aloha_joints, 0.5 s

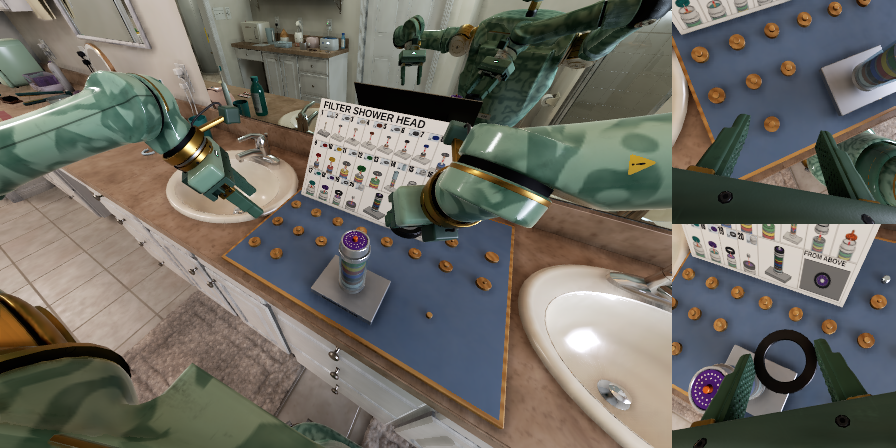R joints 128 16 -107 118 -126 70 62, 467 36 221, 52 29 -81, 48 -88 0, 57. L joints -13 87 35 130 124 -88 -156, 409 332 207, 35 -32 -88, -66 -75 1, 64. Torso joints 296. Base. Camera 157 33 493, 64 29 -71, 42 -91 0
[-0.225, 1.523, 0.618, 2.269, 2.157, -1.529, -2.723, 0.58, 2.229, 0.275, -1.870, 2.053, -2.203, 1.226, 1.090, 0.52, 0.296, 0.000, 0.000, 0.000]

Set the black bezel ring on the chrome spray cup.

[-0.225, 1.524, 0.619, 2.269, 2.157, -1.529, -2.722, 0.58, 2.232, 0.048, -1.805, 2.015, -2.219, 1.267, 1.190, 0.47, 0.295, 0.000, 0.000, 0.000]
